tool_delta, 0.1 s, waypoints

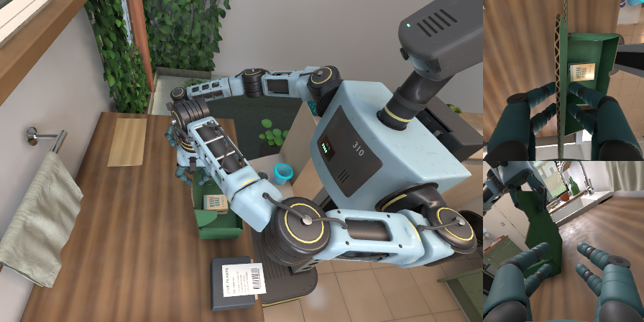R -103 624 568, 18 16 -97, -87 49 -8, 38, tips 19 -27 131, 19 27 131, -19 27 131, -19 -27 131. L -34 548 379, 7 100 0, 100 -7 7, 12, tips 19 15 131, 19 -14 130, -19 -14 130, -19 14 130. Base. Camera 743, 14 76 63, 98 -18 0

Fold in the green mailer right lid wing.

R499500500500499500499t500500500i500499500m500500500r500501500 L499501512500500500491t500500500i500499501m500499501r500501501 B500500500
